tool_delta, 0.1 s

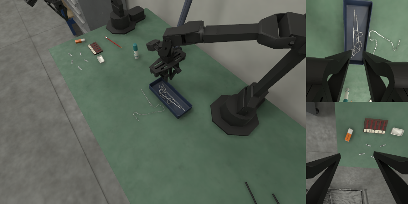R -502 469 821, 2 100 0, 69 -1 -72, 66. L 48 520 422, 3 100 -2, -79 1 -62, 22. Camera 1488, -3 86 51, 100 3 0

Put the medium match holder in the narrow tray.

R500500500500500500500 L500500498500500500499
